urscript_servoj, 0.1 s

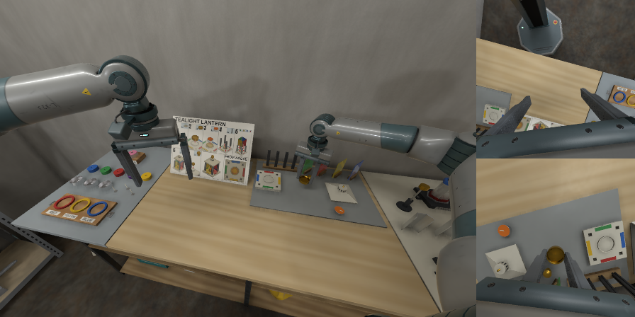R joints 91 61 -98 99 -91 83 -96, 592 -422 87, -1 0 -100, 72 69 -1, 45. L joints 104 32 -83 114 -73 98 -96, 510 115 282, 0 0 -100, 0 100 0, 128. Torso joints 726. Base. Camera 140 -20 613, 77 -16 -62, -21 -98 0
servoj([1.5926, 1.0673, -1.7171, 1.7282, -1.5817, 1.4491, -1.6759]) # right
rq_move(166) # right
servoj([1.8138, 0.5672, -1.4512, 1.9933, -1.2809, 1.7120, -1.6818]) # left
rq_move(0) # left
set_torso([0.726])
set_base([0.000, 0.000, 0.0000])

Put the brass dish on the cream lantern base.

servoj([1.5842, 0.9088, -1.7191, 1.6537, -1.5820, 1.4331, -1.7705]) # right
rq_move(186) # right
servoj([1.8146, 0.5673, -1.4504, 1.9932, -1.2795, 1.7123, -1.6817]) # left
set_base([0.000, 0.000, 0.0004])
